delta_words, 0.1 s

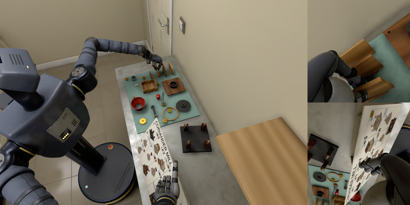R 26 645 147, 17 24 96, -10 97 -23, 96, tips 15 -12 123, 21 106 124, 4 106 125, -13 107 122, -28 104 102. L -34 936 978, 0 100 0, -94 0 -33, 2, tips 14 -34 124, 24 -49 125, 5 -52 125, -10 -41 57, -21 -39 52. Base. Camera 1019, -6 82 57, 100 7 0

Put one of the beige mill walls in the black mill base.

R near 1t500500500r500500500 L right 13 up 30 near 27 cw 1 close 2t504477491i497508496m500508496r499499499l500499499 B500500500
